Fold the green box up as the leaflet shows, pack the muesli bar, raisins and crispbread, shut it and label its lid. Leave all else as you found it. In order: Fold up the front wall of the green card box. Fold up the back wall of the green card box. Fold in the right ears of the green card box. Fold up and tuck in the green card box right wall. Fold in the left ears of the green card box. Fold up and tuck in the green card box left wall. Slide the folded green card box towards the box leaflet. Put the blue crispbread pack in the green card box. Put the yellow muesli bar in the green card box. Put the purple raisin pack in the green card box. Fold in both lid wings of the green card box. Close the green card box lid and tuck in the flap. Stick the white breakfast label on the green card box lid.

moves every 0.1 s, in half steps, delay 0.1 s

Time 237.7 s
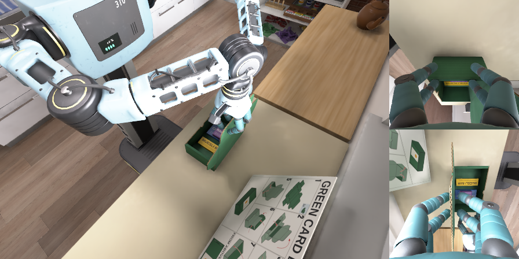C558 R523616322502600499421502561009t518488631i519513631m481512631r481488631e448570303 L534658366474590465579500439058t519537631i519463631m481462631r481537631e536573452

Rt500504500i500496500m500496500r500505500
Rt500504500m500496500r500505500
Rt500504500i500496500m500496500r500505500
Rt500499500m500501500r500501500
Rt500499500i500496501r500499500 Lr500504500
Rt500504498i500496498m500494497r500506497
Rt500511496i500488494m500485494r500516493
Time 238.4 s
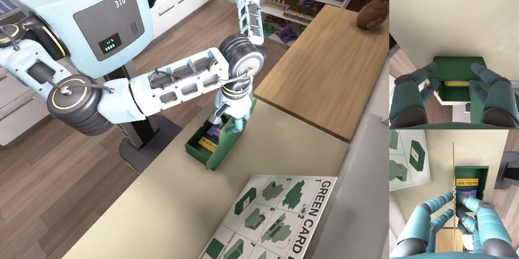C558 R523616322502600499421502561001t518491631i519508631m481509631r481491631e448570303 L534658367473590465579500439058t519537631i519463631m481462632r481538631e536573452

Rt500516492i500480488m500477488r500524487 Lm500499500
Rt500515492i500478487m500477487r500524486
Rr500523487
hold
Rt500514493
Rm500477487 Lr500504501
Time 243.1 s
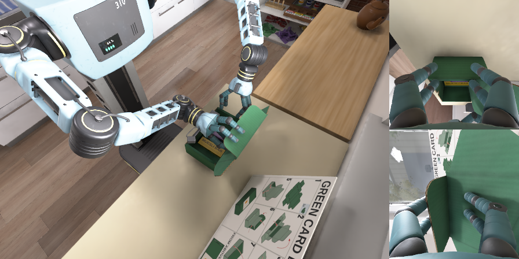C558 R529634317580504440497600502053t518458629i519527631m481528630r481458629e442591301 L534658367473590465579500439058t519537631i519463631m481462631r481538631e536573452

R488490504509502511500i500497500m500497500r500505501
R479478512516500520500t500510501i500487498m500488498r500516501
R469470519522500528500t500511500i500481497m500481497r500521501
R467466523524500530500t500507499i500487497m500487497r500514500 Lm500495501r500506501
R466466524525500531500t500502500i500499500m500499500r500505500e485464478
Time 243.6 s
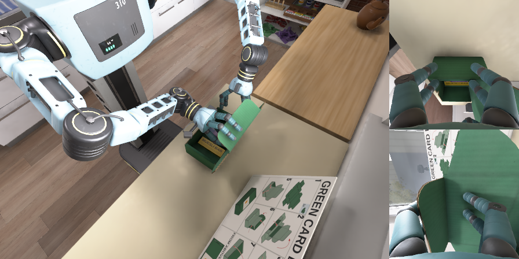C558 R525630320578520441484598512034t518468630i519518629m481519629r481470630e439587297 L534658366473590466579500439058t519537631i519463631m481462631r481538631e536573452

R466466524523500533500t500497501i500512502m500511502r500497501e488464481 Lm500495500
R461468528523500533500t500495501i500519503m500518503r500492501e489466483
R454470532523500533500t500498501i500514502m500513502r500495501
R450474534525500531500
R452476530526500530500t500501500 L494514499
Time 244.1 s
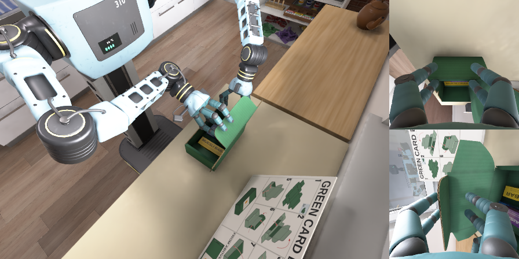C558 R516624327570549448461587530049t518466631i519531631m481531631r481467631e437580293 L534658366474590465579500439058t519537631i519463631m481462631r481538631e536573452

R457484503531500524500 L496498498
R463492473536500517500 L498480501503498500500t500499500i500502500m500499500r500502500
R469498451541500511500 L509462508498490507500i500501500r500501500
R468498444543498509500 L519448518491482515500t500498500i500502500m500504500r500497500
R468496446543498507500 L527446527486476521500m500504500r500496500
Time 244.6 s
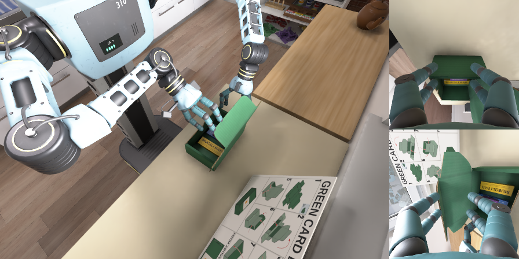C558 R507622324561571465449569551050t518467631i519533631m481533631r481467631e422579284 L535654367473589464581501442057t519537631i519463631m481460631r481540631e535572456

R468496446543500507500 L530448532484474525500t500497500i500505500m500504500
R471500444543500507500 L535452531483474526500t500492500i500513499m500512499r500488499
R473502443543500507500 L538452529484474525500t500498500i500503500m500503500r500497499
R473500443543498507500 L547450511486476524500t500494499i500508499m500510499r500490498
R474500444543498507500 L557446491489480519500t500502500i500496500m500498500r500501500
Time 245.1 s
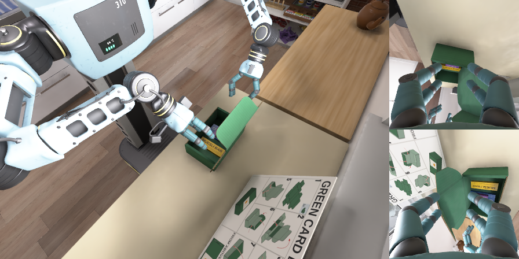C558 R501622314557581489445548568050t518467631i519533631m481533631r481467631e405578279 L542643373466579449590511457043t519531631i519471630m481469631r481532631e531573467

R481504446543500507500 L566448464493488513500e518492458
R491508446543500507500 L568454444497494505500i500495501e527490431
R505512448543500507500 L564460439
R516516452545498508500 L554466445
R528518455543498507500 L532478467r500501500
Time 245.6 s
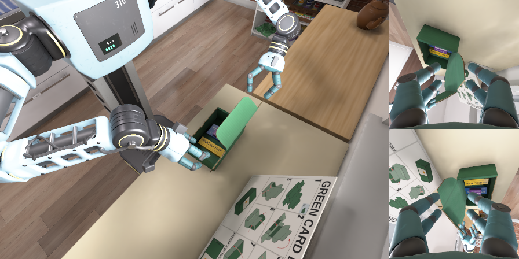C558 R499624301552583520442516580050t518467631i519533631m481533631r481467631e395579278 L558631364464573442592517465049t519533631i519467631m481467631r481532631e535571455

R536522459543500507500
R541524458543500507500 L502498499
R539524462541500506500
R526518475527500505500
hold
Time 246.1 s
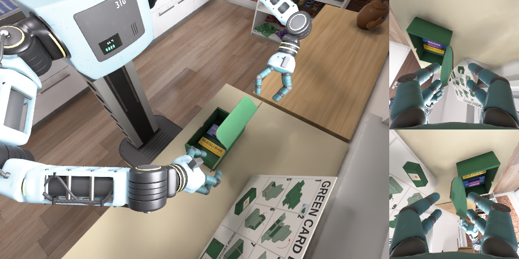C558 R507629292547574548441486580050t518467631i519533631m481533631r481467631e407585281 L561629361465573442592517465049t519533631i519467631m481467631r481533631e536571453

hold
hold
hold
hold
hold
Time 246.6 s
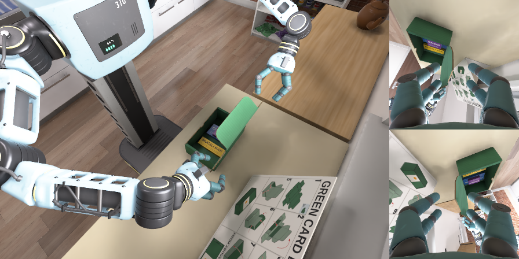C558 R508629291547573550442483580050t518467631i519533631m481533631r481467631e407586281 L561629361465573442592517465049t519533631i519467631m481467631r481533631e536571453

R498500501502500499500 L499500498
R497498502
R497498502
hold
hold
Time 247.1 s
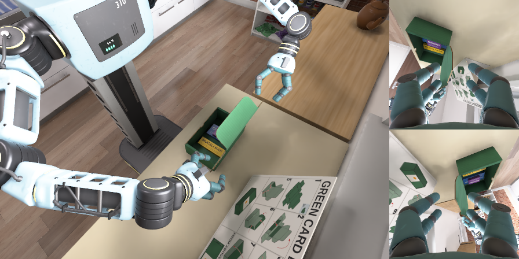C558 R508629291547573550442483579050t518467631i519533631m481533631r481467631e407586281 L561630360465573442592517465049t519533631i519467631m481467631r481533631e536571453

R504510512t500503500i500496500m500496500r500504500 L488510497500498500500t500498500i500504500m500504500r500496500
R509522521500498500500t500507499i500490499m500490499r500510499 L477520490502496499500t500494499i500510498m500510499r500490499
R513528526t500502500i500496500m500496500r500503500 L473526485503496500500t500498500i500504500m500503500r500496500
R511528527t500508499i500489498m500489498r500511498e517506505 L475526481t500492499i500511498m500511498r500489498
R511528527t500502500i500497500m500497500r500503500 L477526480t500498500i500503500m500503500r500497500
R511526527500500500500t500506499i500491498m500491498r500509498 L478526482t500494499i500509498m500509498r500491498
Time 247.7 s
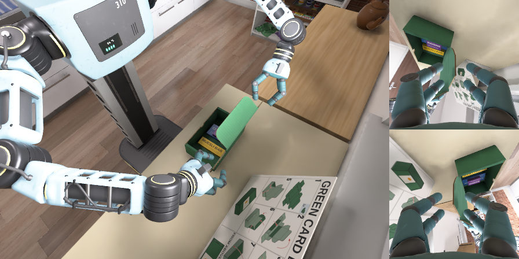C558 R510635296546573551441483579035t518473631i519524630m481524630r481475630e410588282 L557634357466574442593517467035t519527630i519476630m481475630r481524630e536573452

R510526525t500500501i500503501m500503501r500497501 L479526483t500500501i500497501m500497501r500503501
R509522524 L480522485
R505514516 L485514491
Rt500499500 L492506496
hold
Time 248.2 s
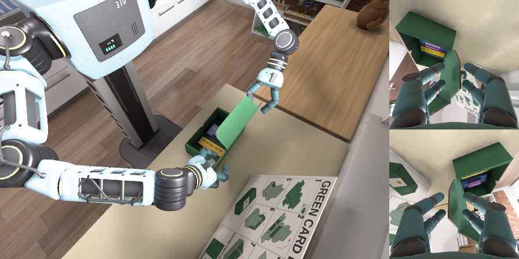C558 R513640300546573551441483579035t518474631i519525631m481525631r481474631e412590283 L553640354466574442593517467035t519526631i519475631m481474631r481525631e536575450

Rt500506500i500495500m500496500r500505500 Lt500495500i500505500m500504500r500495500
Rt500505500i500495500r500505500 Li500505500r500495500
Rt500505500i500495500m500495500 Lt500495500m500504500
Rt500505500i500495500m500496500r500504500 Lt500495500i500505500m500504500r500495500
Rt500505500i500495500m500496500r500504500 Lt500495500i500505500m500504500r500495500
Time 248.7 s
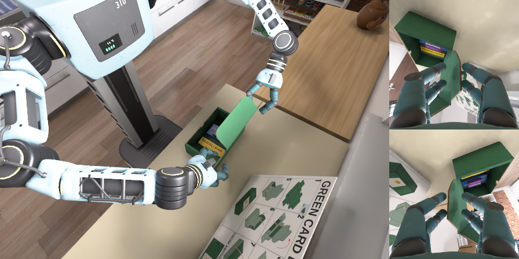C558 R513640300546573551441483579025t518479631i519521631m481521631r481479631e412590283 L553640354466574442593517467026t519521631i519479631m481478631r481521631e536575450

Rt500505500i500495500m500496500r500504500 Lt500495500m500504500
Rt500505500i500495500m500496500r500504500 Lt500495500i500505500m500504500r500495500
Rt500505500i500495500m500496500r500504500 Lt500495500i500505500m500504500r500495500
Rt500505500i500495500m500496500r500504500 Lt500495500m500504500
Rt500505500i500495500m500496500r500504500 Lt500495500i500505500m500504500r500495500
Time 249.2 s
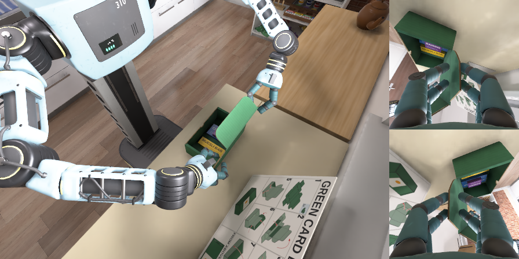C558 R513640300546573551441483579011t518487631i519514631m481516631r481484631e412590283 L553640354466574442593517467011t519513631i519486631m481483631r481514631e536575450

Rt500505500i500495500m500501500r500504500 Lt500499500i500505500m500504500r500495500
Rt500501500i500495500m500501500r500504500 Lm500504500
Ri500495500r500502500 Li500505500m500499500r500495500
Ri500495500r500499500 Li500505500r500495500
Rt500508497i500493497m500491497r500507497 Li500505500
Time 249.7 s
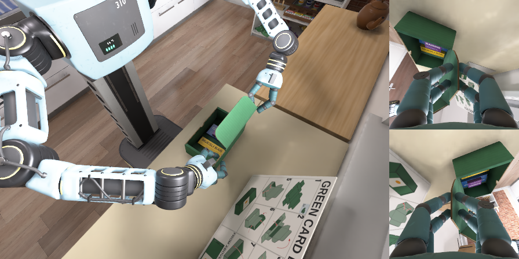C558 R513639300546573551441483579002t518490632i519508631m481516631r481489631e412590283 L553640354466574442593517467005t519512631i519491631m481486631r481509631e536575450

Rt500514494i500486492m500483493r500516493 Lt500495498i500504498m500507498r500496498
Rt500518491i500479487m500477489r500523488 Lt500489495i500512493m500516494r500488493
Ri500479487m500481490r500517490 Lt500484492i500520488m500524489r500481488
R496500501500502500500m500482491r500514492 L497498502499498498500t500485493i500521487r500481488
R491498505497514500500 L491498505499486496500
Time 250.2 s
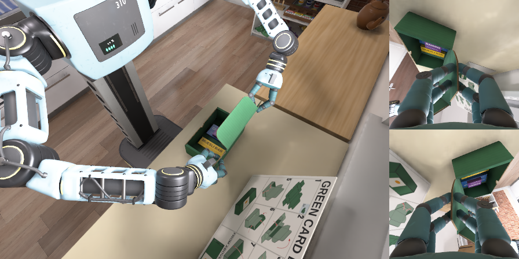C558 R513640300546573551441483579000t518493631i519506630m481510629r481496628e412590283 L553640354466574442593517467000t519509630i519495630m481489630r481504630e536575450

R486498511494526499500 L485496510499474493500
R482496516492536499500 L479496512501466492500
R481496518490538497500 L476496511501462492500
R482498519490538497500 L477496510501462492500
R483498521492538496500e481488495 L476496509498462491500e493466523
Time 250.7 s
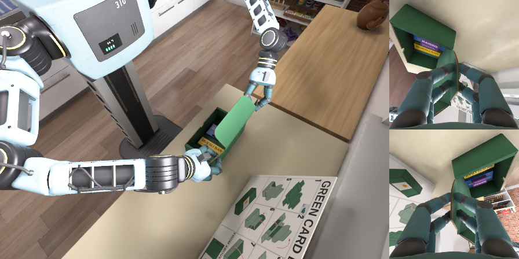C558 R510639303556575535459488591000t518493631i519506630m481510629r481496628e403587280 L550639355483575436599512488000t519509630i519495630m481490630r481504629e534571459

R486498521493538498500e479484493 L477498506498462491500e497468515
R487498523495538497500e488490497 L475498504498462494500e495478509
R489500524495540497500e494498499 L474498503498462494500e496498511
R491500525495540497500 L473498501498462494500e497516510
R493500523493538495500m500484492 L473500498497462492500
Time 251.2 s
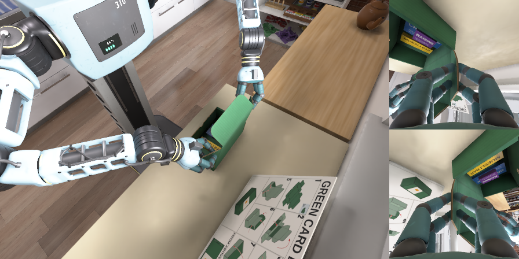C558 R508639306564575515485494599000t518493630i519506630m481510629r481496628e399585280 L546639357505575434599506514000t519509630i519496630m481490630r481504630e533566462

R494500525493538495500 L475500497497462492500
R497502525495538494500 L478500495497462492500
R500502526495540494500 L478500492497462492500
R501502524496540495500m500486493r500516491 L478500492497462492500
R501502524496538495500 L477500490495462494500
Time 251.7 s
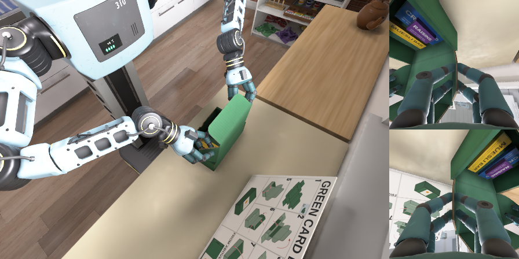C558 R506639311568572489518498598000t519493630i519506630m481508629r481495628e403591282 L541639357530573438589501545000t519509630i519495630m481492629r481506630e533573461

R504502525495538494500 L479502489495462494500m500516491
R504502525495538494500 L479502489495462494500
R506502523495538494500 L479502489495462494500
R506504523495538494500t500514493i500478487m500489494r500518490 L480502488494462492500
R504506525494536492500 L479504489493464491500
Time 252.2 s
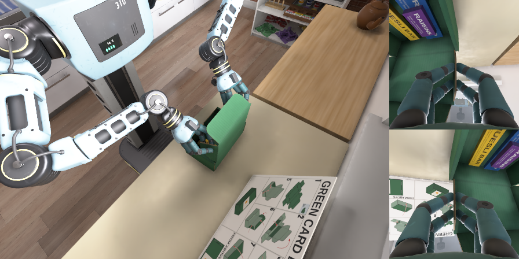C558 R507639314564569466547500588000t519494630i519507631m481507629r481493629e413599287 L538640355551569448572500570000t519508630i519495630m481494629r481507630e536579450

R501508524492534486500 L477508493489468486500
R495512527488526481500e536530533 L475512497484476480500t500488494i500520488m500514492r500477487e498536448
R491516525483518475500m500491495e522528528 L474518503480484475500e493538459
R487520523479510473500 L475520507478492472500
R483524521478504472500 L477524510478496472500
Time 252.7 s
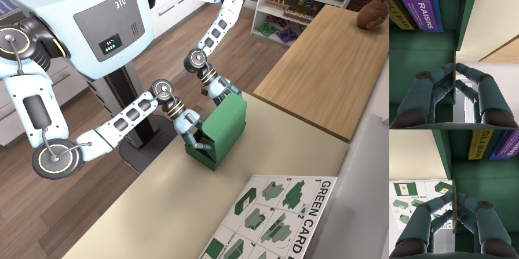C558 R506641318564555447565498576000t519494630i519507631m481506628r481492629e419605293 L534641355569555453556501583000t519508629i519494630m481495629r481508631e535586441

R482526519475500471500 L479526512478500469500m500512493
R482528519475498471500i500477486m500492496r500520488 L480526513480502468500
R481528515473492473500 L484528515481506466500
R479530509471488477500 L488528517484510467500
R478530505470486478500 L492528519486514466500e483540511
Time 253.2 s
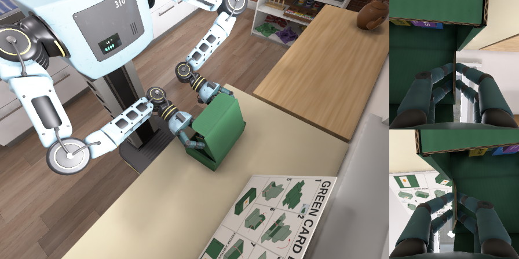C558 R502646321574528439564496576000t519494630i519507631m481506628r481492629e417611296 L530646358578528445557503582000t519508629i519494630m481494629r481508631e532596439

R478528502471486482500t500513494m500492497r500522488 L494528518490514467500t499489495i500522487r500475486e480542520
R486520501479490489500 L496520514494510477500r500475485
hold
L498504504
Rm500490495r500520488 Li500521487m500514493r500477486
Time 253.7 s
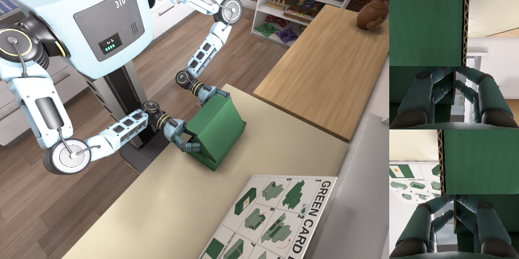C558 R499649322581510442558501581000t519494630i519507631m481508629r481494628e415612296 L529649361577510437563499577000t518508630i519494630m481493629r481507630e530601441

L500502503502498499500
Rt500510496i500482490m500492497r500515492
Rt500503498i500494497m500497499r500505497
Rt500499500i500501500m500501500r500499500 Lt500489495i500522487r500476485
Rt500497500i500503500m500503500r500497500
Rt500495500i500505500m500505500r500496500 Li500521487
Rt500485500i500514500m500515501r500485501
Rt500484500i500512500m500511502r500482502
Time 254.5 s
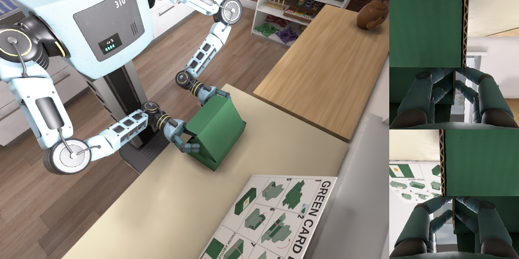C558 R499650322581511442558502581010t519487631i519513631m481514629r481488629e415613297 L529649361577510437563499578000t519508629i519494630m481493629r481507630e529601441

Rt500490500r500489502
Rt500498500r500497501
Ri500501500
R497500502m500501500
R485496510501500502500
R469492519e493498495
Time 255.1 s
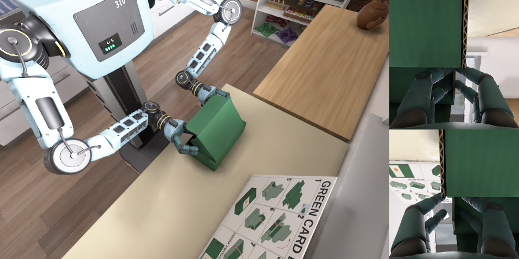C558 R499650322581511442558502581028t519478631i519522631m481521631r481478631e415613297 L529649361577510437563499578000t519508629i519494630m481493629r481507630e529601441

R452490530501498502500e489502496
R444490532500496503500t500499500i500501500m500501500r500499500e485502494
R446492512497488510500
R453492486495476517500t500498500i500502500m500502500r500498500
R462494464495468522500m500502500
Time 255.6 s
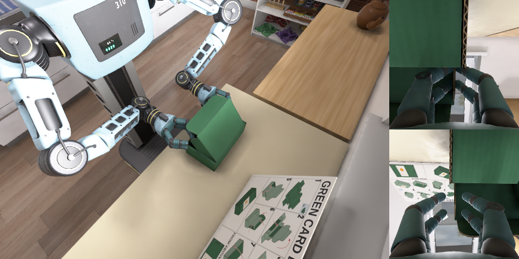C558 R489648327583515446554505584029t519477631i519523631m481522631r481477631e409610292 L529649361577510437563499578000t519508629i519494630m481493629r481507630e530601441

R465494456494466525500t500498500i500502500m500503500r500498500
R468494454493464526500i500502500r500498500
R471492457494464528500t500498500i500502500m500502500r500498500
R476488463494466528500e410422477
R483484472492468529500m500501500e412436488
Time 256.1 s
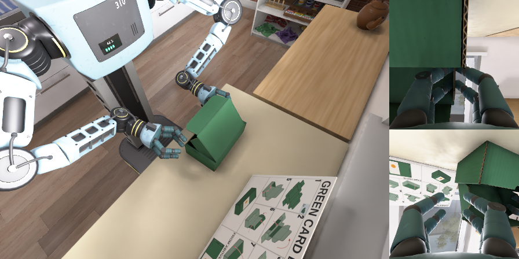C558 R482647317590530469527517595034t519475631i519525631m481525631r481475631e390591281 L529649361577510437563499578000t519508629i519494630m481493629r481507630e530601441

R493476485491468530500i500501500r500499500
R502470496492470532500t500499500i500501500m500501500r500499500 Lt500490496i500522487r500476485
R508464504490470533500
R513462507490472533500i500501500r500499500
R516460510489472531500
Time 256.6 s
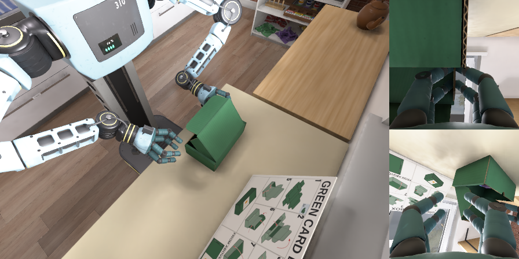C558 R481642315586549486501526596037t519474631i519526631m481526631r481474631e381581280 L529649361577510437563498578000t519508630i519494630m481493629r481507630e530601441

R514462512489472534500e521448491
R514462512489472534500e529448492
R514462512489472534500t500499500i500501500m500501500r500499500e539440495 Le499496496
R516462513489472534500
R514464512489472534500
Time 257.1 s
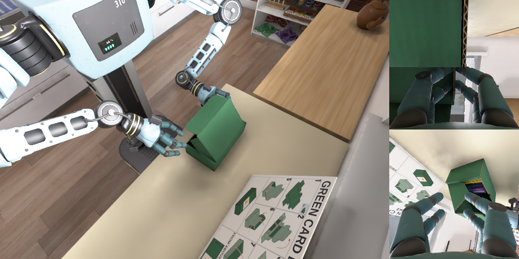C558 R485633317571571499470531590038t519473631i519527631m481527631r481473631e388565278 L529650361577510437563498578000t519508630i519494630m481493629r481507630e529601441

R514464512489472534500e552434505
R516464513489472534500e560438511
R522468518490474536500e574442516
R527476525488476537500
R537486534487478538500
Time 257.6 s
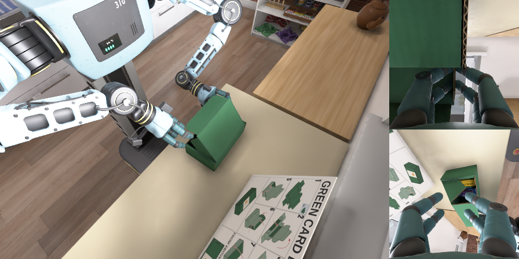C558 R489626320549587505444527578039t519472631i519528631m481527631r481473631e402551281 L529650361577510438563498578000t519508630i519494630m481493629r481507630e530601441

R543498542486480537500
R551504549486482537500
R554508552486482537500
R554510552484482538500 Lm500514493r500475484
R550510550484484535500e612506575
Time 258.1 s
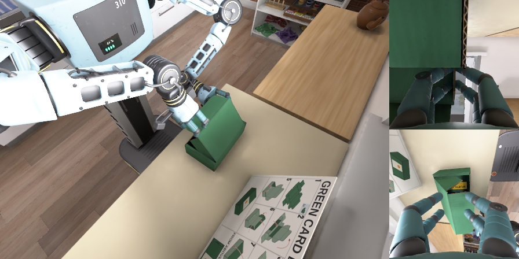C558 R499626330520598500426516565039t519472631i519528631m481527631r481473631e430547292 L529650361577510438563498578000t519507630i519494630m481493629r481507630e530601441

R534508537490488523500
hold
hold
hold
R497498500
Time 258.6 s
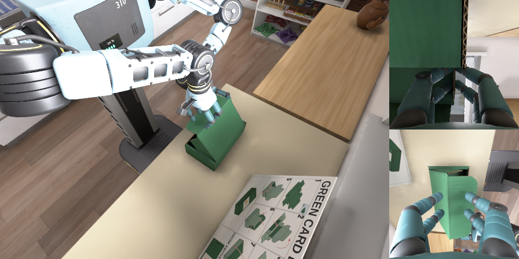C558 R504628335507600495420509560039t519472631i519528631m481527631r481473631e439548299 L529650361577510437563498578000t519507630i519494630m481493629r481506630e530601441

hold
hold
R497508500 Lt500494498i500518490m500509496r500480488
R496518501 Lt500496499i500515492m500506498r500483491
R496524501 Lt500497499i500512493m500503498r500485492
R497522502 Lt500498499i500511495m500502499r500488494
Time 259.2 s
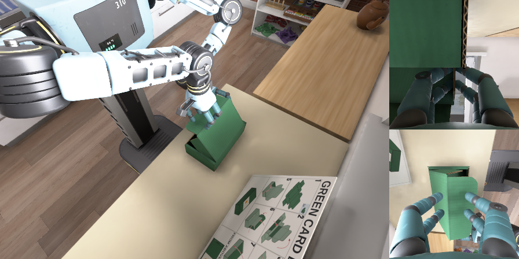C558 R504629335507600495420509560039t519472631i519528631m481527631r481473631e439549299 L529650361577510437563499578000t519508630i519494630m481493629r481507630e530601441

R497516502 Li500510495m500501499r500489494
Lt500499500i500507497m500501500r500492497
R497502500 Li500503499m500501500r500497499
Lt500501500i500499500m500499500r500501500
Lt500503500i500497500m500497500r500503500
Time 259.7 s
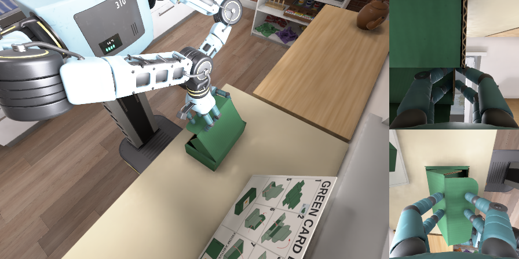C558 R504632336507600495420509560039t519472631i519527631m481527631r481473631e440550299 L529650361577510437563498578000t519508631i519492631m481491630r481508631e530601441

Ri500501500 Lt500505500i500495500m500495500r500505500
Lt500512500i500486500m500487501r500514500
Li500488500m500490501r500512500
hold
Lm500497500r500504500
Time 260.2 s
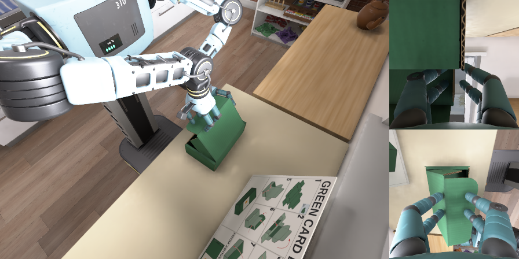C558 R504632336507600495420509560040t519472631i519528631m481527631r481473631e440550299 L529650361577510438563498578025t519520630i519479631m481480631r481520631e530601441

Lm500498500
Rm500501500
hold
L496498501
L485496510501500502500e494508515
L471492518t500501500e488516527
L456492532501500502500e481526540
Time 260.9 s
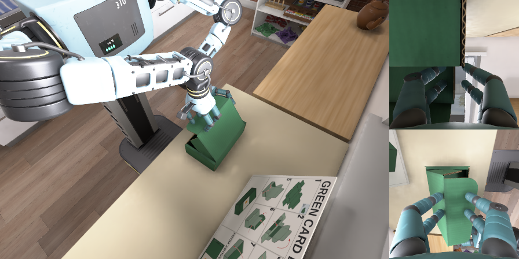C558 R504632336507600495420509560040t519472631i519528631m481528631r481473631e440550299 L527649362577512438563498578027t519521630i519478631m481478631r481521631e529602443

L453490540501502502500t500502500i500499500m500499500r500502500e482522542
L470492546506512501500
L494492548513524500500t500502500i500498500m500498500r500502500
L519494546517534499500e508428601
Ri500500501 L530494545518538501500t500502500i500498500m500498500r500502500e493420617
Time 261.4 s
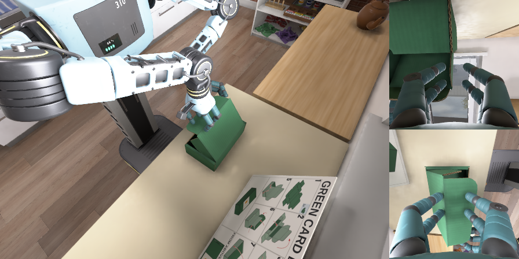C558 R504632336507600495420509560040t519472631i519528631m481528631r481472631e440550299 L523648372569517430572493569031t519524631i519477631m481476631r481523631e528598458

L535494544518538501500e475420624
L533494542518540501500t500502500i500497500m500497500r500503500e462422617
Ri500499500 L530494535521540501500e454430600
L525496526524538501500t500503500i500497500m500497500r500503500e453442583
L520498515526536500500e462456558
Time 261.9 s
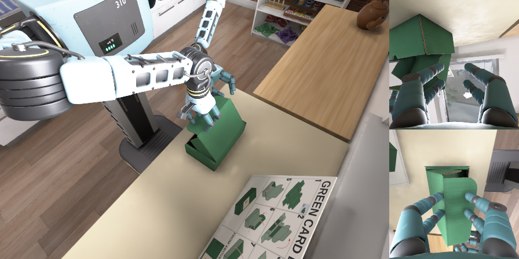C558 R504632336507600495420509560039t519472631i519528632m481528631r481472631e440550299 L530647380545530416589485543037t519526631i519473631m481473631r481526631e520582483

L515500506528534501500t500504500i500497500m500497500r500503500e473466537
L510500497528534501500
L507500489530532502500t500503500i500496500m500496500r500504500
Ri500500499 L504498489527530502500
L504498489524526501500
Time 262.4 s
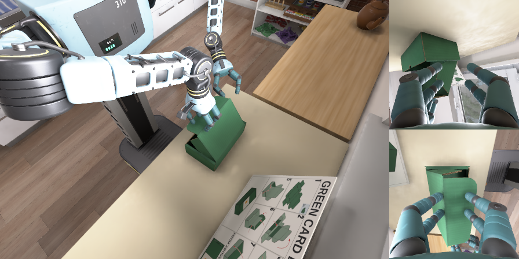C558 R504632336507600495420509560039t519472631i519528631m481528631r481472631e440550299 L532648380524549416597480515045t519531631i519470631m481470631r481530631e516576488

L503498490521524501500t500503500i500497500m500497500r500503500
L501498489520522500500
L499498488518522501500
L499498488518522501500t500502500i500497500m500497500r500503500
L501500489521526501500
